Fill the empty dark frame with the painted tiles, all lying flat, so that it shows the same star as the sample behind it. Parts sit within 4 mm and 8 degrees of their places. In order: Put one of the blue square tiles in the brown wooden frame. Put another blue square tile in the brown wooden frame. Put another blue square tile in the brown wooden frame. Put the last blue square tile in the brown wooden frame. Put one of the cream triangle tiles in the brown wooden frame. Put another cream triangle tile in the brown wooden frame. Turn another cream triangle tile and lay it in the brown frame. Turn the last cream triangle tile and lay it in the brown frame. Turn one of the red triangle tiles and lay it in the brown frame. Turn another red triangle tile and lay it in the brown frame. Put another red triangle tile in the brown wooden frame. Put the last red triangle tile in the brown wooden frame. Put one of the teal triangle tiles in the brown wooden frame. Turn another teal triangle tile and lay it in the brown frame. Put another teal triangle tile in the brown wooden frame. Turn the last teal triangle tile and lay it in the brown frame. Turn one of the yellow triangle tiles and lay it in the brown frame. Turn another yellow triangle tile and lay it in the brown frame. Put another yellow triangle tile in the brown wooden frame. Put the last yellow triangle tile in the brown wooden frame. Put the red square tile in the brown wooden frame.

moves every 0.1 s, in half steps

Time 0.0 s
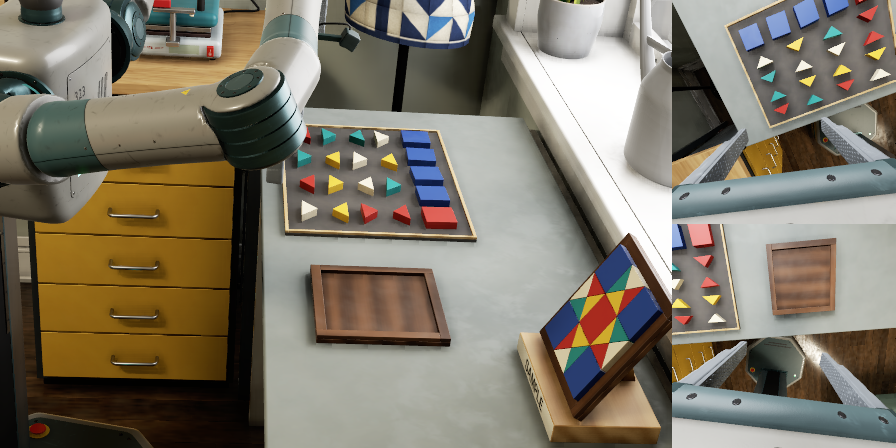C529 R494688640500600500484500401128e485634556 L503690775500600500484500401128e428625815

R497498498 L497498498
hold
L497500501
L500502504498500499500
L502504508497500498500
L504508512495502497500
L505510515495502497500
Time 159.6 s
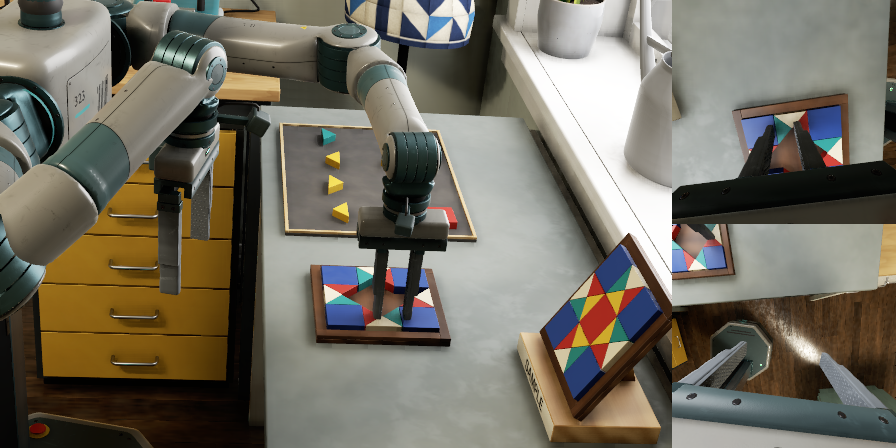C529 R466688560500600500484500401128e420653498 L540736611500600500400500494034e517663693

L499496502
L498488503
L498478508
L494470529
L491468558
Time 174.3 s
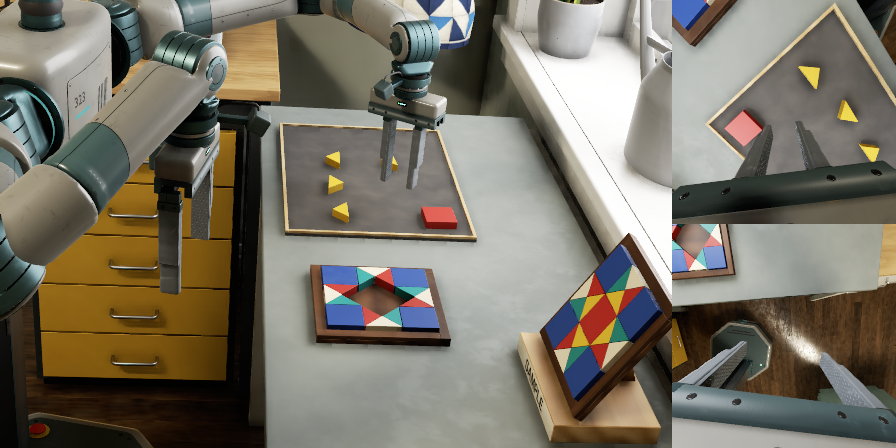C529 R466688560500600500484500401128e420654498 L546727707500600500412500548040e499660781

L492504629500452500500e439508577
L493506627500452500500e436508574
L493508627502452501500e434504570
L493510622502452501500
L495512616502452501500
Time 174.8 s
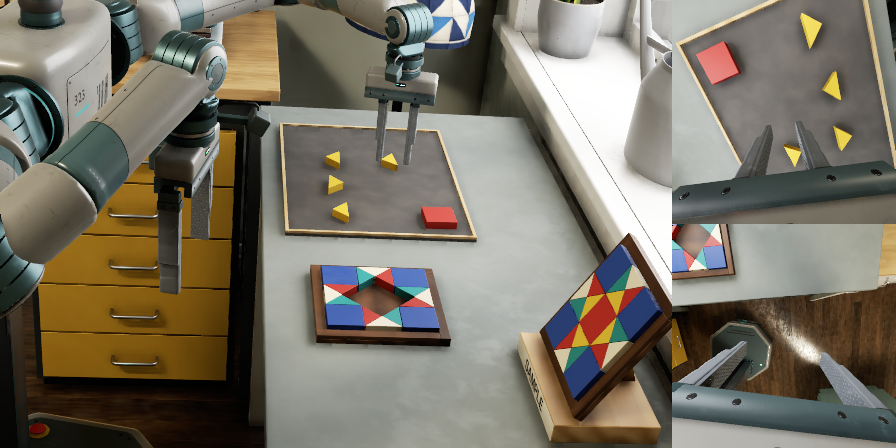C529 R466688560500600500484500401128e420654497 L545728733500600500401500515040e485662797

L495512600500456500500
L494514579500464500500
L495512553500472500500
L497512531501480498500
L497508517503488499500
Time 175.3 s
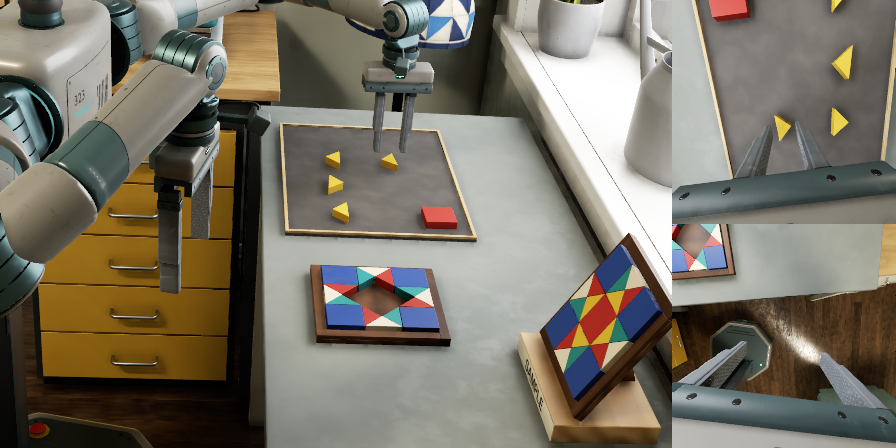C529 R466688561500600500484500401128e420654498 L544731751500600499401500486040e477664804

hold
L498500503500498500500
hold
hold
L498498499
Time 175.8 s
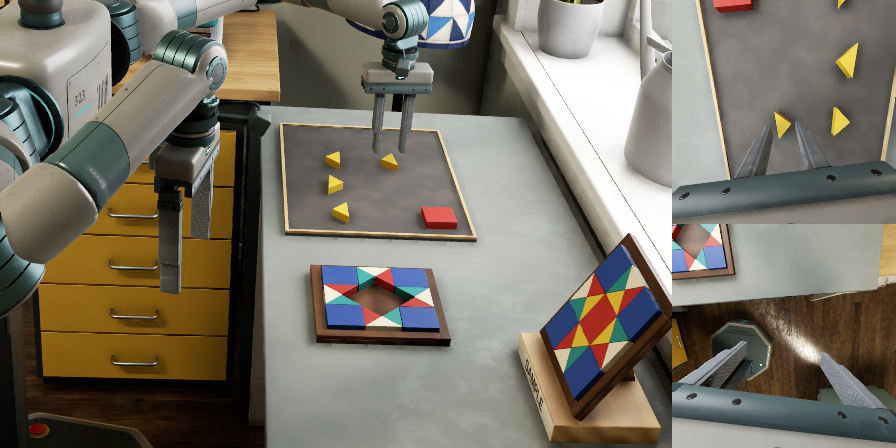C529 R466688560500600500484500401128e420654498 L544732752500600500401500484040e477665805

hold
hold
L498498496
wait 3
L498498499
hold
hold
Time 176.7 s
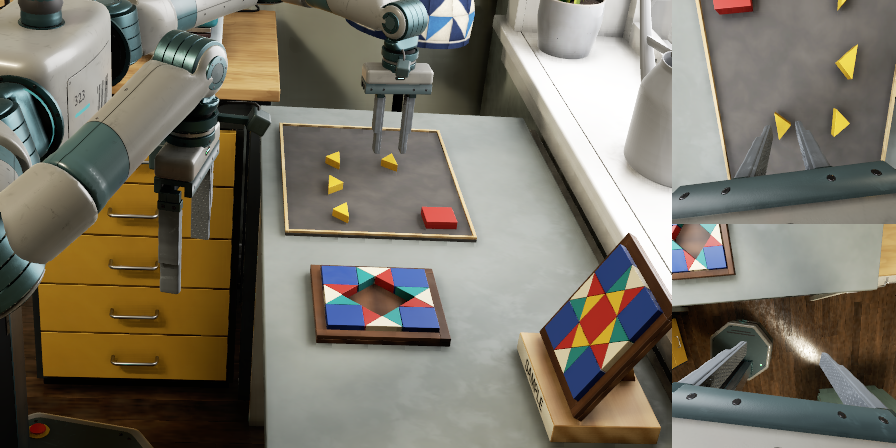C529 R466688560500600500484500401128e420654498 L544732752500600500401500484040e477665805

L498510499
L498522499
L498526499
L497524501
L497516501
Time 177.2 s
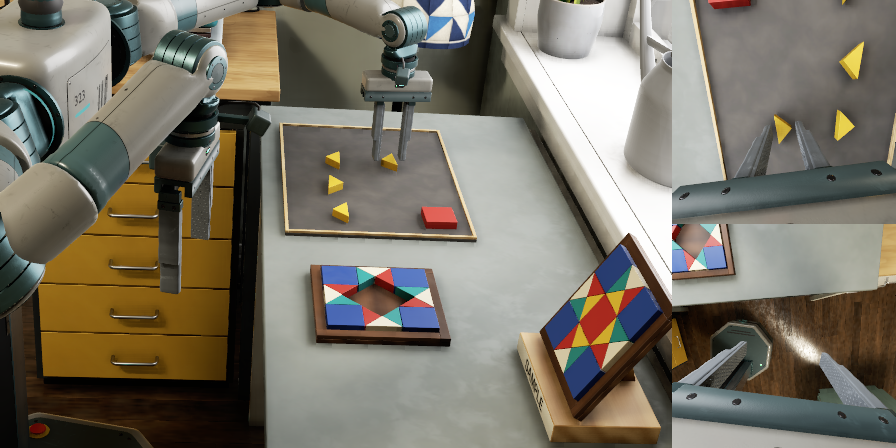C529 R466688560500600500484500401128e420654498 L544736752500600500401500484040e477666804

hold
hold
hold
L498498499500500500481
hold
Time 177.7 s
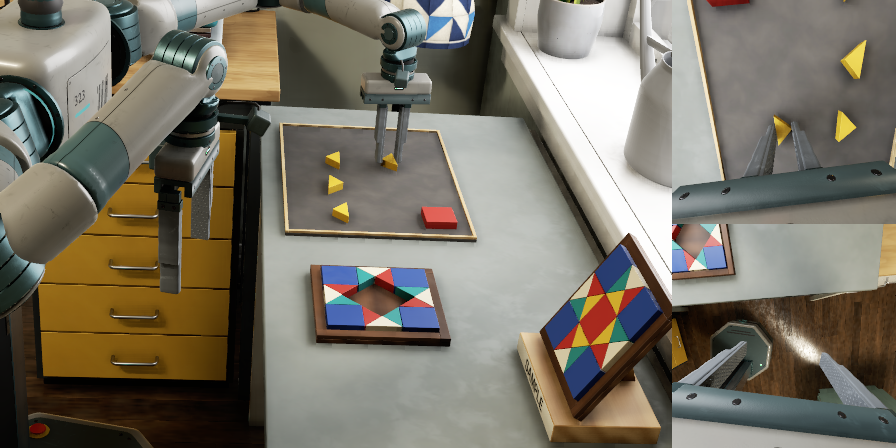C529 R466688560500600500484500401128e420654498 L544737752500600500401500484026e477666805

hold
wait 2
L499488502
L499478497
L498464480500494500500
L495458455500486500500e524476480
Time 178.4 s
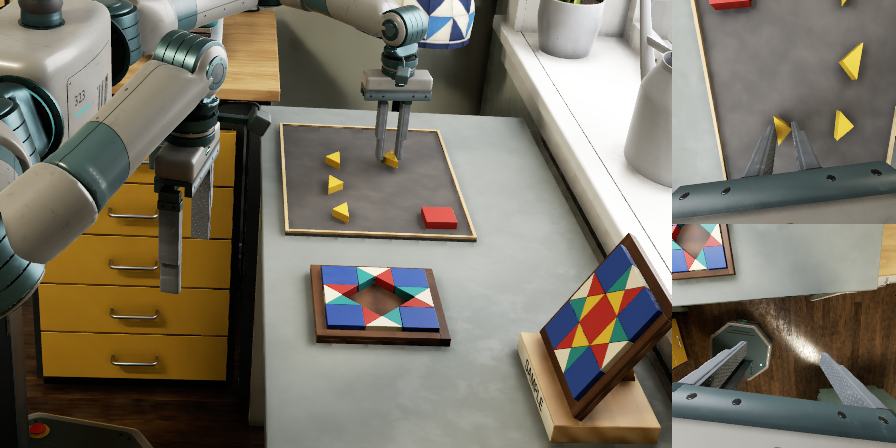C529 R466688560500600500484500401128e420654498 L544735751500600500401500484026e477666804

L492458420500478500500
L490464393502470501500
L489472372502464501500
L488478362500460500500
L489482357498458499500e574484421
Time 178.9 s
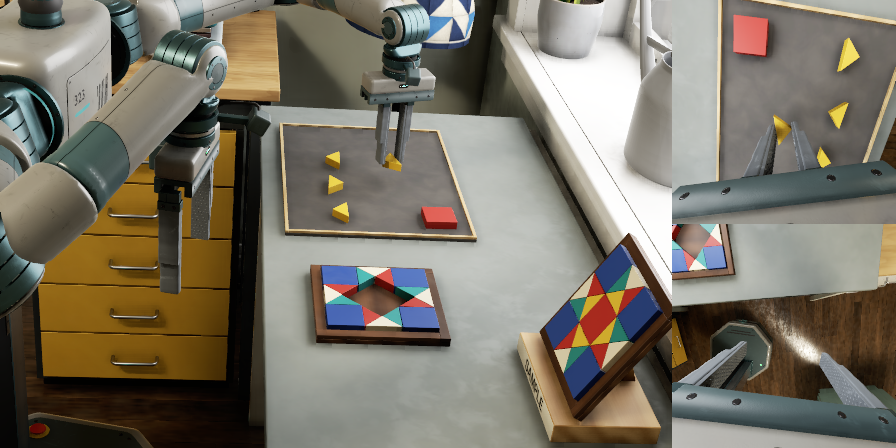C529 R466688560500600500484500401128e420653498 L543728730500600501407500463026e488661795

L488484359498458499500e574482414
L488486359498458499500e572482408
L487490356499458502500e570480400
L487492356497458501500
L489494357499456502500
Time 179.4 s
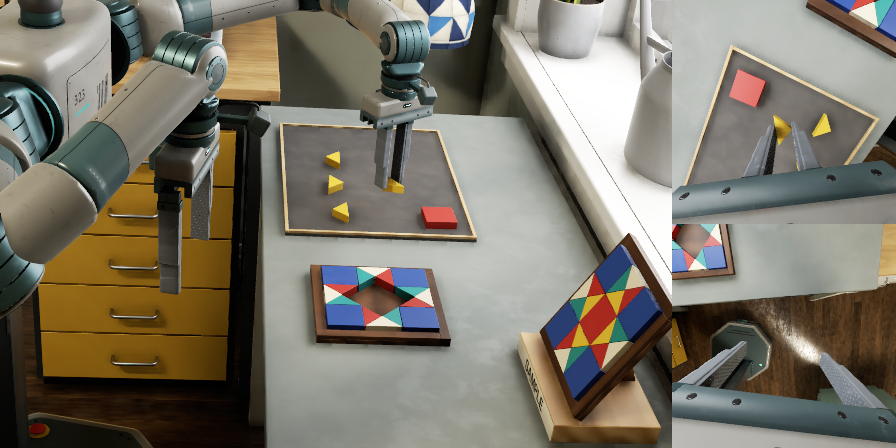C529 R466688560500600500484500401128e420654498 L541726703500600500421500439026e503657776

L489494357498456499500
L489494357498458499500
L486498358498458499500e550490376
L488498359498458499500e543488376
L488500359498458499500
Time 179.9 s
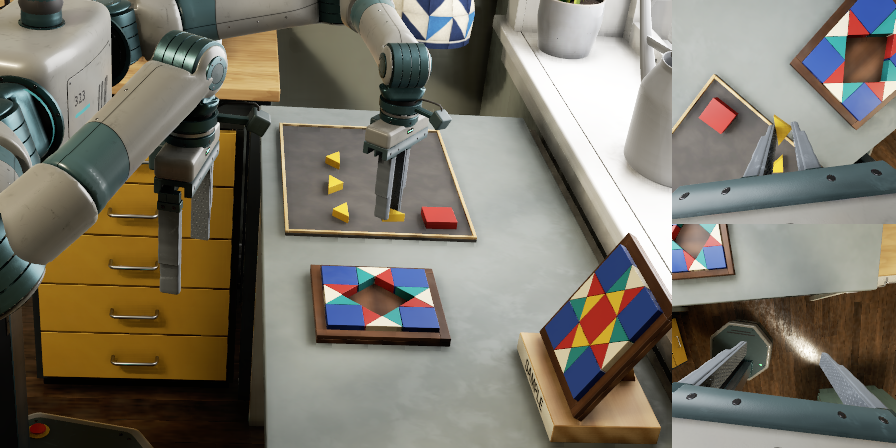C529 R466688560500600500484500401128e420653498 L539725674500600500443500418026e514655752

L489500357498458499500
L489502357498458499500
L488504359498456499500
L488506359498456499500e511500359
L488508362498458499500e504502359
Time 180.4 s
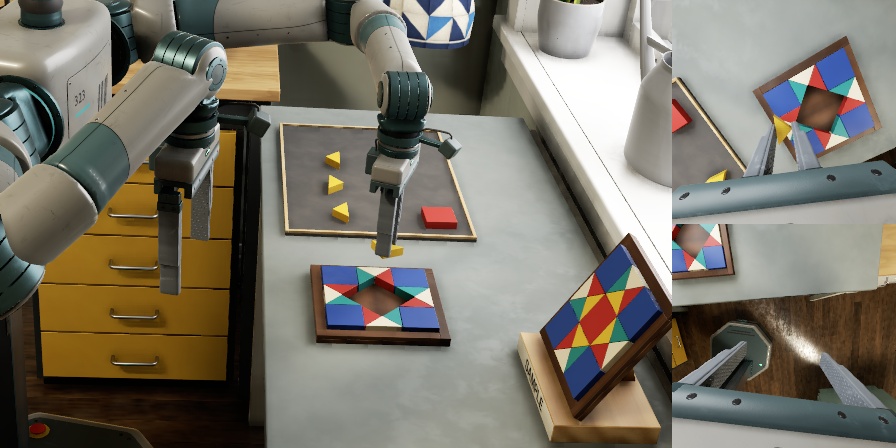C529 R466688560500600500484500401128e420653497 L537726641499600500473500404026e519654724

L490512367498458499500e497504362
L490514379498460499500
L491516403498466499500
L493516430499474497500
L496514457499480497500
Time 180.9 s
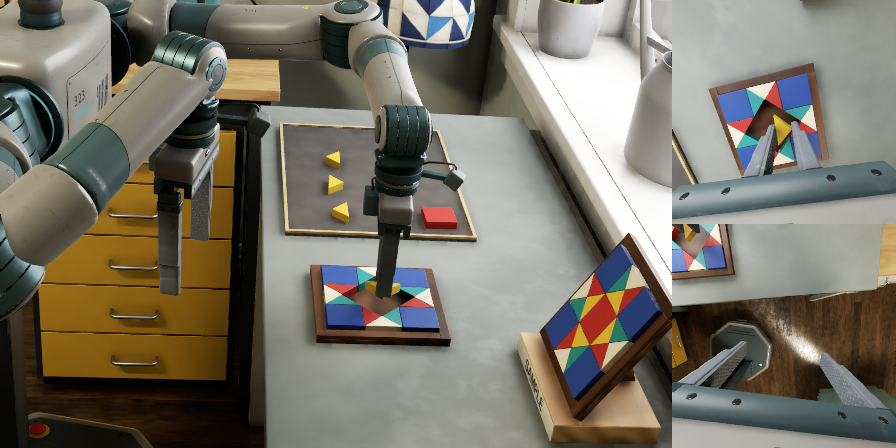C529 R466688560500600500484500401128e420653498 L536729618499600501500501400026e518656701

L497512477498486499500
L499508490
hold
L497500501
hold
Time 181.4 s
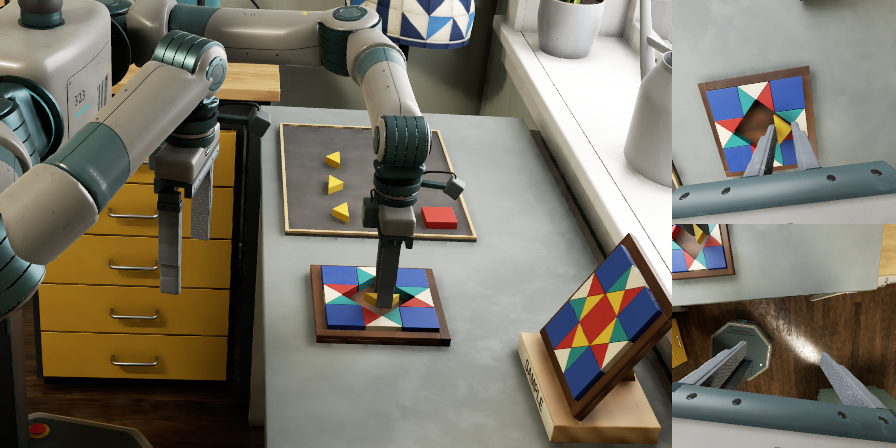C529 R466688560500600500484500401128e420653498 L536731614500600500506500400026e517657698

hold
hold
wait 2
L499498506
hold
hold
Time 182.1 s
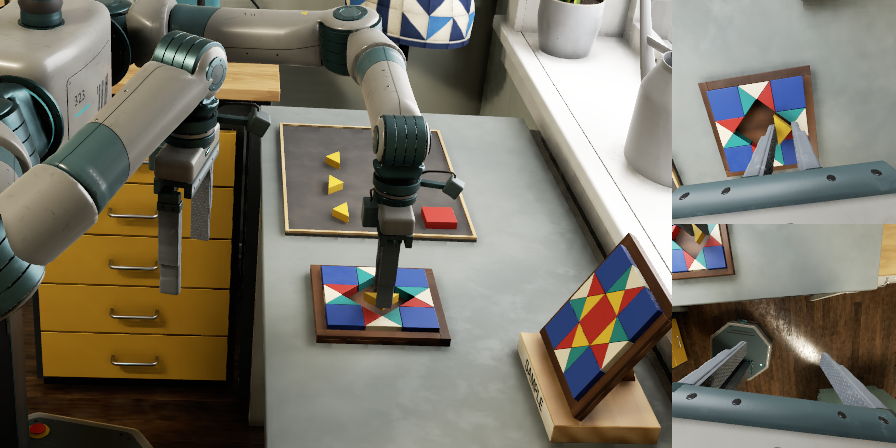C529 R466688560500600500484500401128e420653498 L536731615500600500506500400026e518657698

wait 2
L498500503
L499502506500498500500
L499504506
L499508506
L498512503
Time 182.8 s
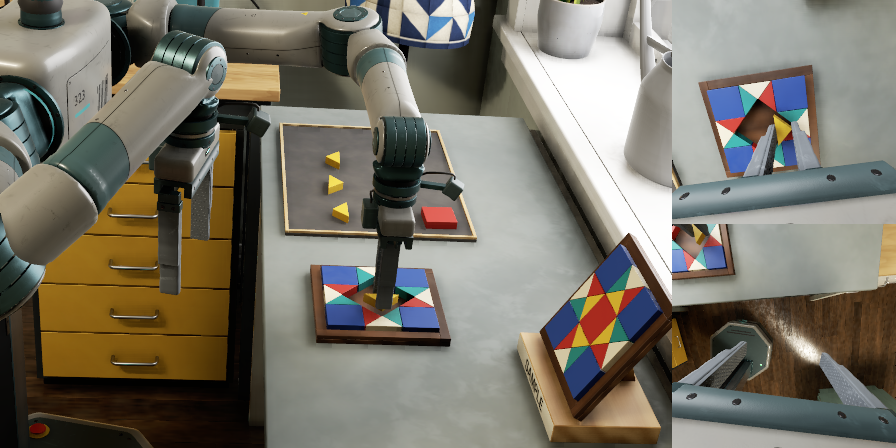C529 R466688560500600500484500401128e420653498 L536732615500600500507500400026e518658699

L499514502
L498514499
L499512497
L498508496
L499504495
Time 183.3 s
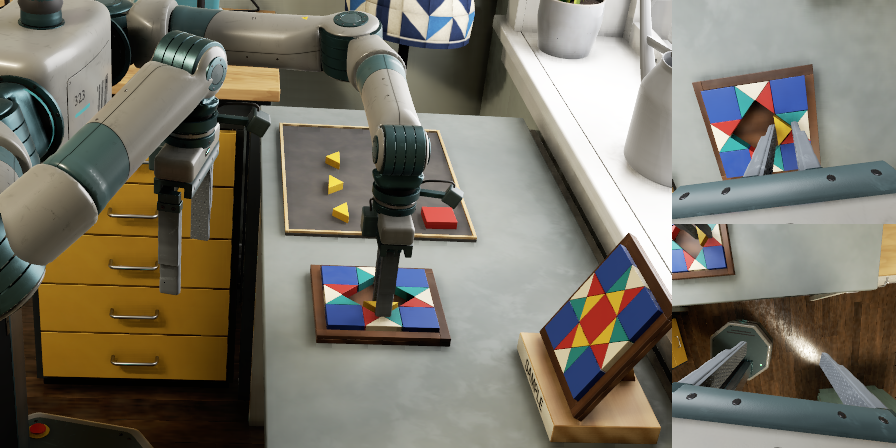C529 R466688560500600500484500401128e420653498 L536735615500600500507500400026e518659698

hold
hold
hold
hold
L496498502500500500510
L496498502500500500508
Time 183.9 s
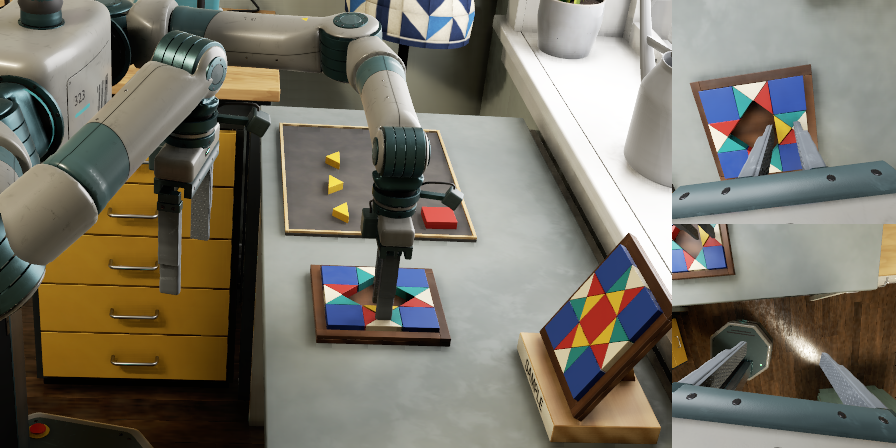C529 R466688560500600500484500401128e420653498 L536736614500600500507500400034e518660697

hold
L499498502
L499492502
L498484503
L497474517498504499500
L494468541498512499500e505478534
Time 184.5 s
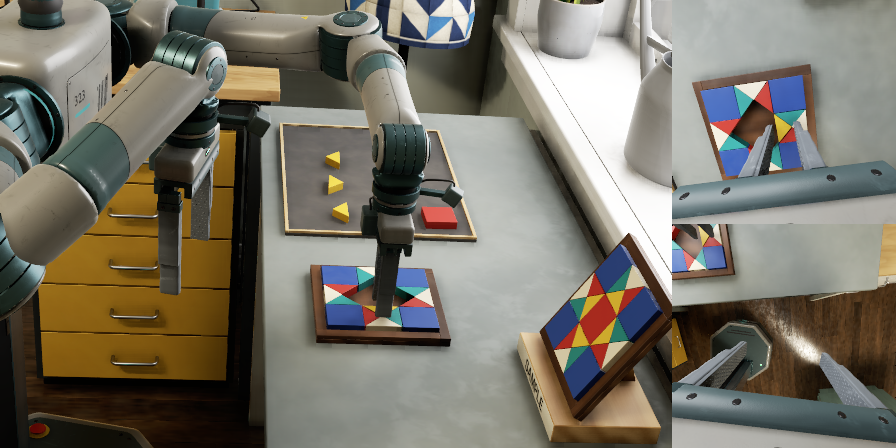C529 R466688560500600500484500401128e420653498 L536734614500600500506500400034e518659698

L489468571500520500500e508476568
L485470601500528500500e509476597
L482476622500536500506
L480482636500542500500
L479486642502546501500
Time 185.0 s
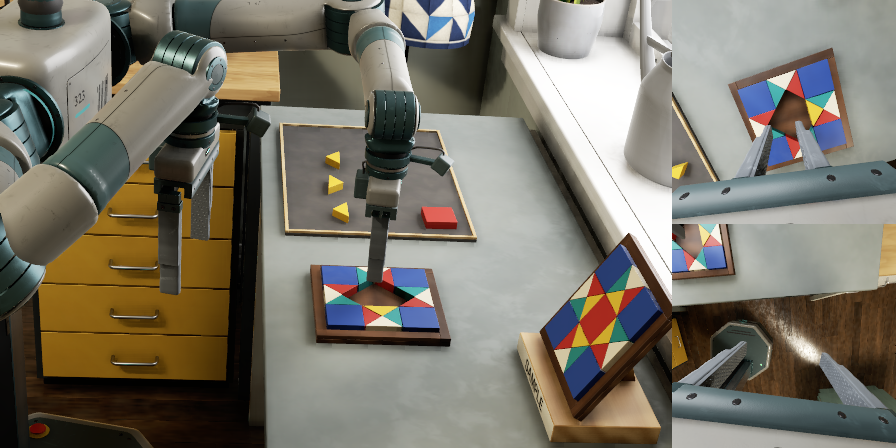C529 R466688560500600500484500401128e420653498 L533729631500600499489500401041e519654718

L479488642502546501500
L478490644502546501500e482498637
L478492644502548501500e475498633
L478494644502548501500e468500633
L478496644502548501500
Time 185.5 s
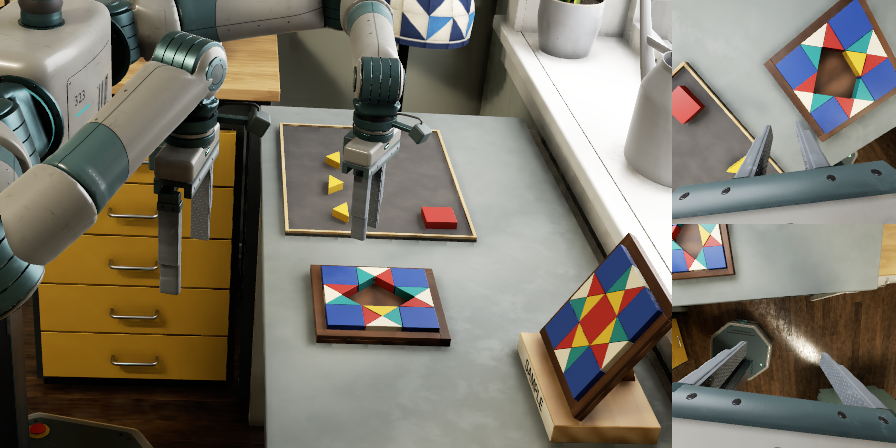C529 R466688560500600500484500401128e420653497 L529727662501600500454500411040e515654747

L480496645502546501500
L480498645502546501500
L478498644502548501500
L478500644502548501500e431512624
L478500644502548501500
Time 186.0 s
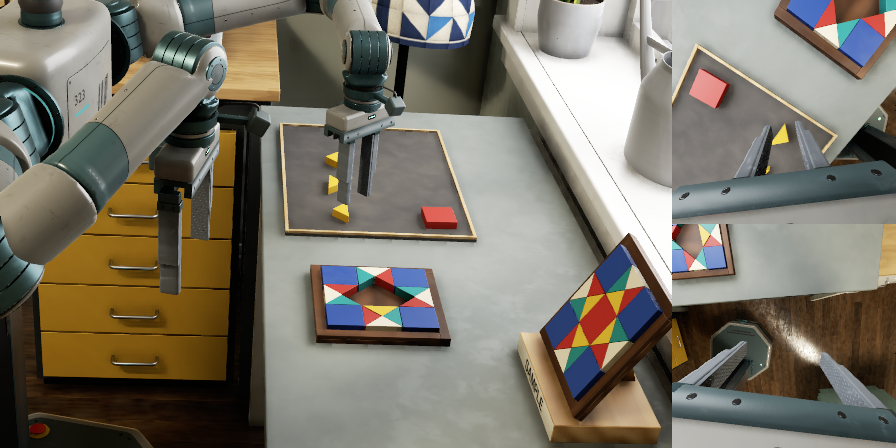C529 R466688560500600500484500401128e420653497 L525727692501600499427500431040e504657774

L479502642502546501500
L479504642502546501500
L479504642502546501500
L477506641502546501500
L477508641502546501500
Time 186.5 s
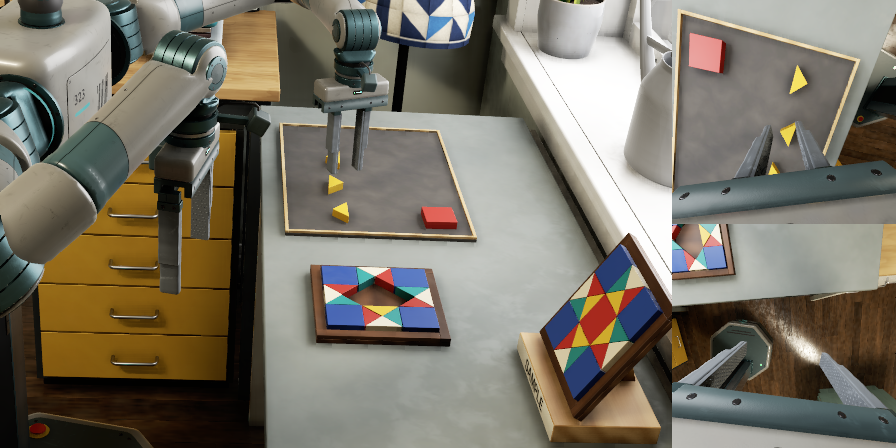C529 R466688560500600500484500401128e420653497 L521728721500600500409500459040e485661798

L478510636500546500500e397520580
L480512628500546500500e397516573
L483512612500542500500
L486514588503536499500
L490512559503526499500
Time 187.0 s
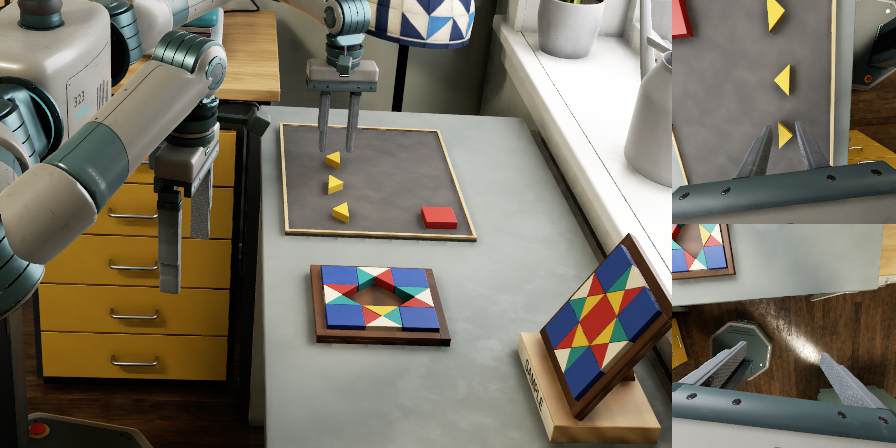C529 R466688561500600500484500401128e420654498 L517730746500600499401500489040e464665813

L493512535503520499500
L496508518
L498504508
L498502503500502500500
hold
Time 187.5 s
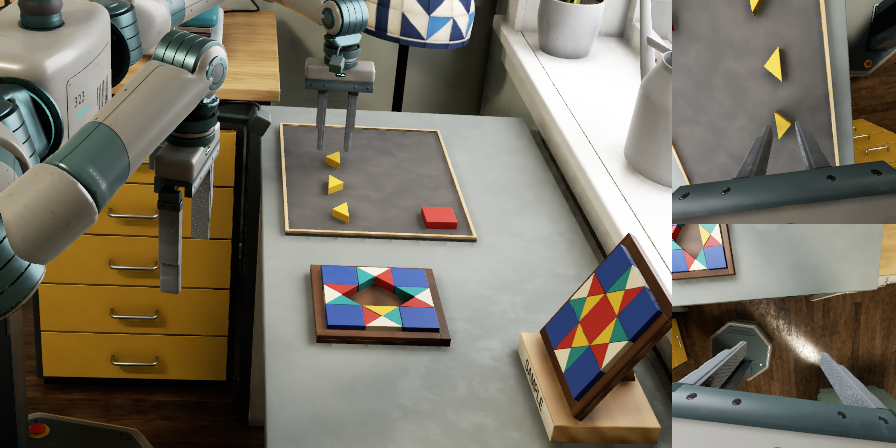C529 R466688560500600500484500401128e420654498 L517732750500600500400500498040e461666815

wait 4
L498498499
L499498497
hold
hold
L498498499
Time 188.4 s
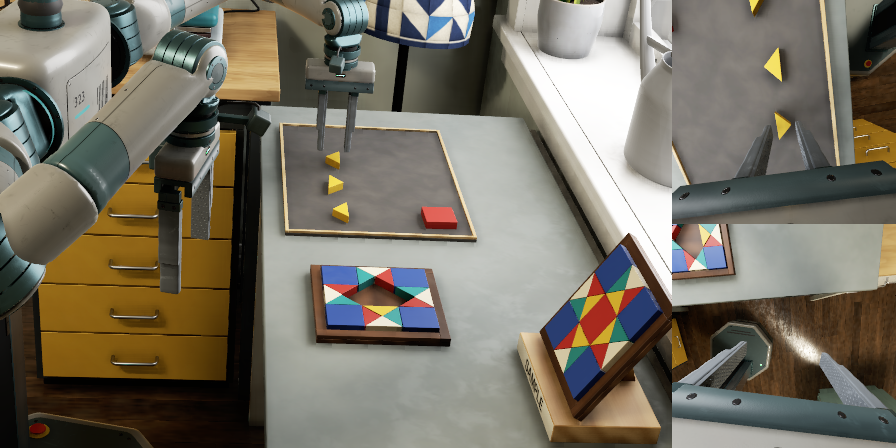C529 R466688560500600500484500401128e420654498 L517732750500600500400500498040e461666814

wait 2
Re497492498 L498508499e504490500
L497520498
L497526498
L496526500
L497516501
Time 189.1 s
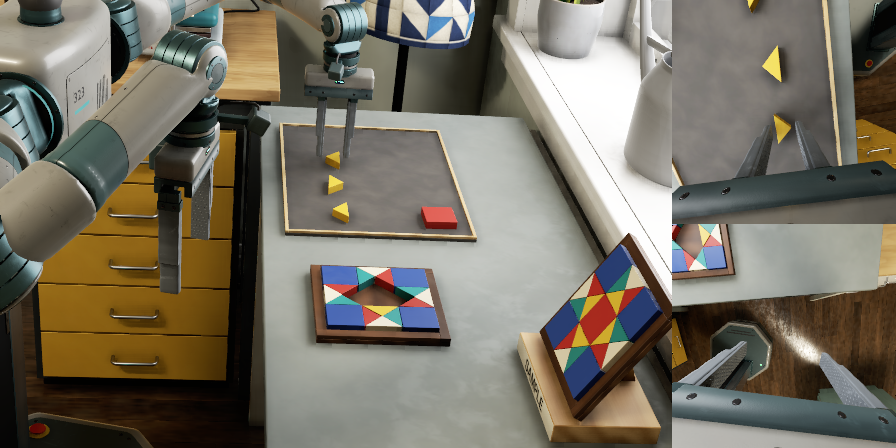C529 R466688560500600500484500401128e420653497 L517736750500600500400500498040e461665814

L499508502
hold
hold
hold
L498498499500500500481
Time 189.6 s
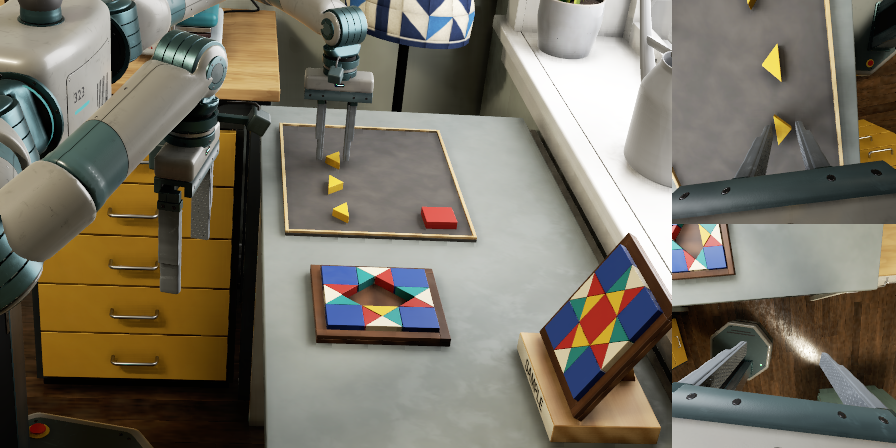C529 R466688560500600500484500401128e420653497 L517737750500600500400500498038e461666814

hold
hold
hold
L498494499
L497484501
L499472490500504500500
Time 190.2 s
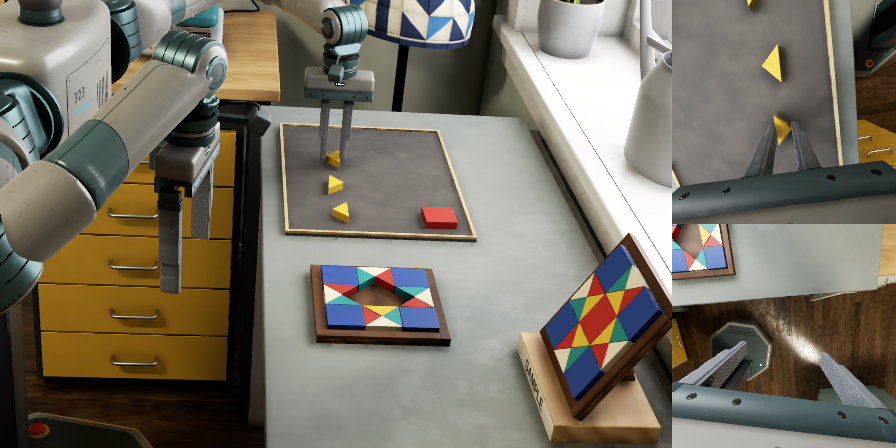C529 R466688560500600500484500401128e420653497 L517736750500600500400500498026e461666814

L501460475500512500500
L507456446500522500500
L512460416500530500500
L515466392500536500500
L517474377500542500500e604476425
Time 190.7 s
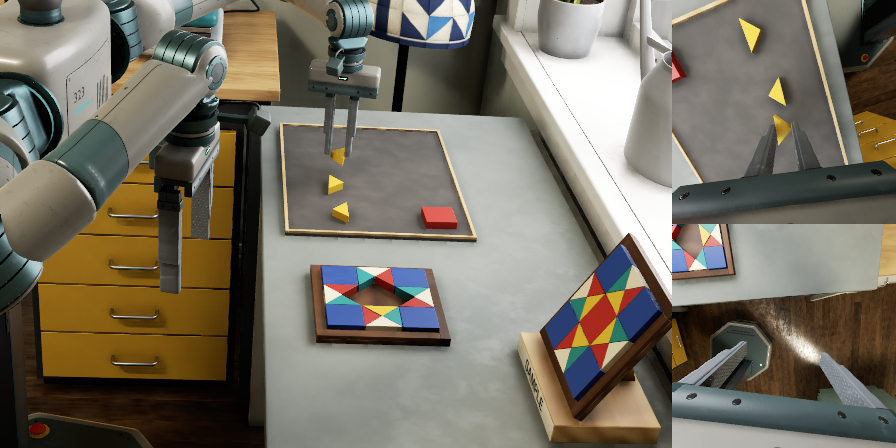C529 R466688560500600500484500401128e420653497 L519729738500600500401500513026e471662809

L516480369500546500500e605472416
L518484368500548500500
L516488369498548499500
L516488369498548499500
L516490369498548499500
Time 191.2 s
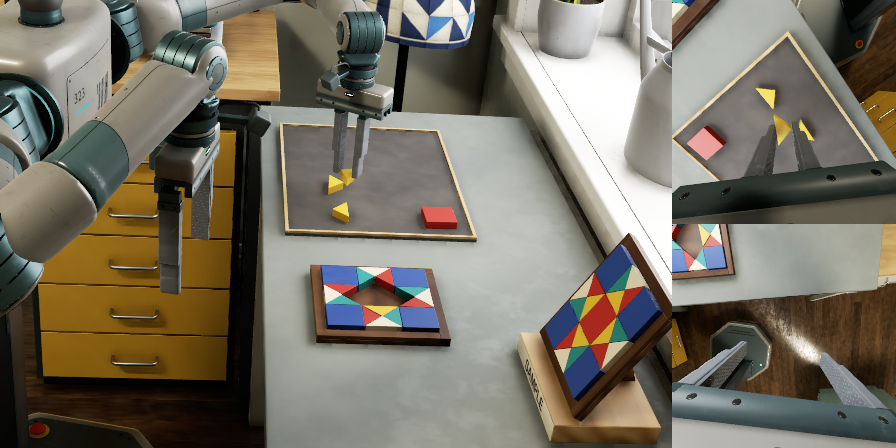C529 R466688560500600500484500401128e420653497 L523726709500600501412500548026e492658790

L518492368498550499500e584488390
L518494368498548499500e578488384
L518496368498548499500e571490379
L518498368498548499500e564494380
L518500368498548499500
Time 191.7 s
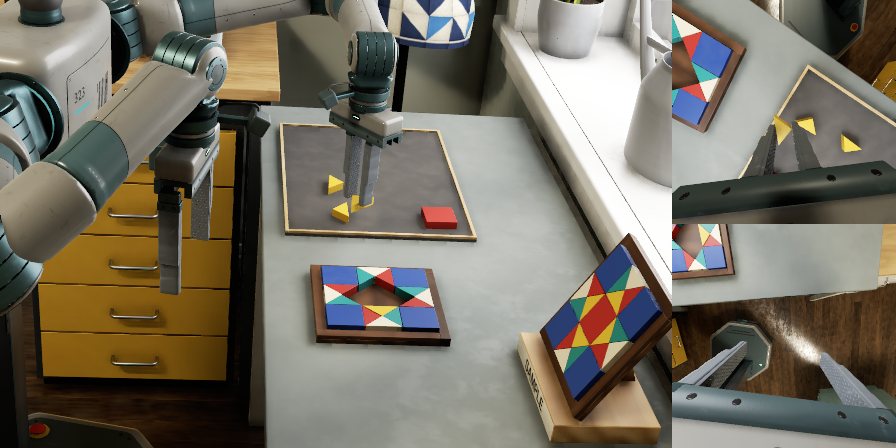C529 R466688560500600500484500401128e420653497 L527725682500600501434499575026e508655767

L518502368498548499500
L516504369498548499500
L518504370498548499500
L518506370498548499500
L518510375498548499500e524508372
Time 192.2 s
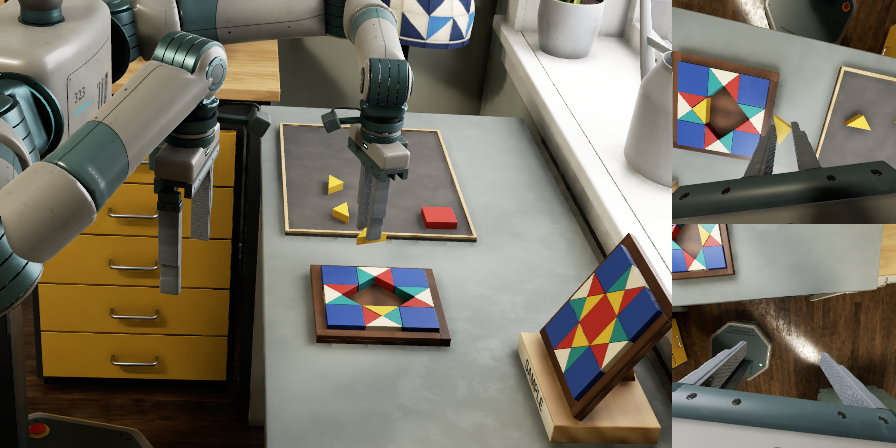C529 R466688560500600500484500401128e420653497 L531726657499600501460499592026e517657741

L516514381498548499500
L514516401498544499500
L510516422499536497500
L508516449498526496500
L503514472498518499500
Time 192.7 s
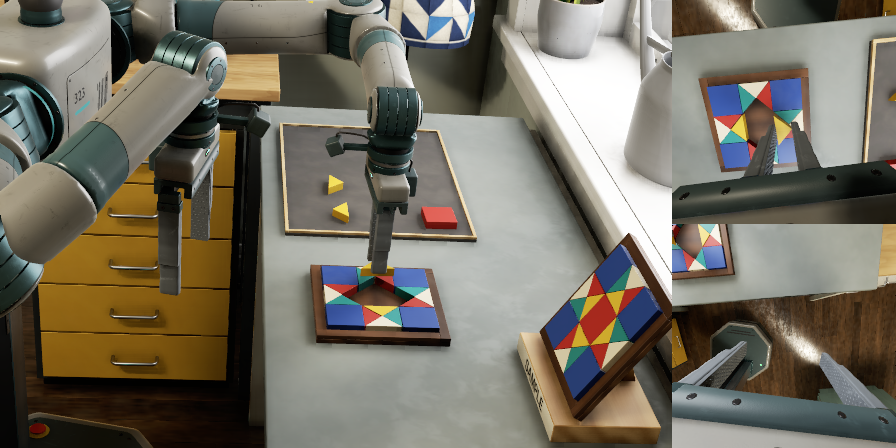C529 R466688560500600500484500401128e420653497 L534730636500600501489499599026e520659720

L501512487498512499500
hold
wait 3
L498498503
hold
L499498506
